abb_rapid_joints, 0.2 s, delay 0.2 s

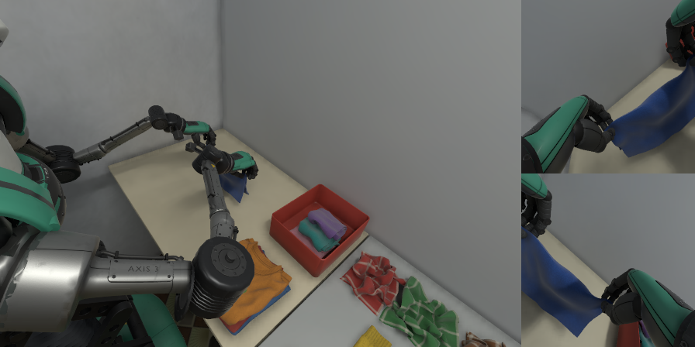R joints 65 29 -79 98 15 -63 69, 577 -7 160, 30 5 -95, 94 17 30, 0, tips 16 43 122, 21 59 126, 4 58 125, -13 54 122, -28 55 109. L joints 18 22 -13 109 14 -63 14, 570 201 161, 30 -3 -95, -95 10 -30, 1, tips 16 -42 122, 20 -60 125, 4 -58 124, -13 -56 122, -28 -58 109. Torso joints 310. Base. Camera 166 -516 707, 54 55 -63, 76 -65 8
T_ROB_R: MoveAbsJ [64.8,29.1,-78.9,97.8,15.1,-62.9,68.7], vmax, fine, tool0;
T_ROB_R: g_MoveTo 0.4;
T_ROB_R: Set_thumb [16.3,43.0,122.3];
T_ROB_R: Set_index [21.3,58.9,125.5];
T_ROB_R: Set_middle [4.4,57.9,124.7];
T_ROB_R: Set_ring [-12.5,53.6,121.7];
T_ROB_R: Set_little [-28.1,55.3,109.1];
T_ROB_L: MoveAbsJ [17.8,22.3,-12.6,108.8,14.1,-63.3,14.4], vmax, fine, tool0;
T_ROB_L: g_MoveTo 1.2;
T_ROB_L: Set_thumb [15.9,-42.4,122.0];
T_ROB_L: Set_index [20.2,-59.5,124.7];
T_ROB_L: Set_middle [3.7,-57.7,123.6];
T_ROB_L: Set_ring [-12.7,-55.6,121.6];
T_ROB_L: Set_little [-27.7,-57.6,109.0];
Set_torso [310.3];
Set_base [0.0,0.0,0.0];

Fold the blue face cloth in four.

T_ROB_R: MoveAbsJ [63.1,27.4,-79.9,91.4,0.5,-56.1,76.4], vmax, fine, tool0;
T_ROB_R: g_MoveTo 0.0;
T_ROB_R: Set_thumb [17.1,54.7,117.4];
T_ROB_R: Set_index [20.4,48.4,121.8];
T_ROB_R: Set_middle [4.5,54.3,123.1];
T_ROB_R: Set_ring [-12.5,54.3,121.7];
T_ROB_R: Set_little [-28.0,55.7,109.1];
T_ROB_L: MoveAbsJ [19.6,20.2,-13.2,100.5,12.3,-46.8,12.4], vmax, fine, tool0;
T_ROB_L: g_MoveTo 0.0;
T_ROB_L: Set_thumb [17.1,-53.4,117.4];
T_ROB_L: Set_index [20.7,-51.2,122.5];
T_ROB_L: Set_middle [3.9,-57.3,123.3];
T_ROB_L: Set_ring [-12.7,-55.9,121.6];
Set_base [-0.2,0.0,0.0];
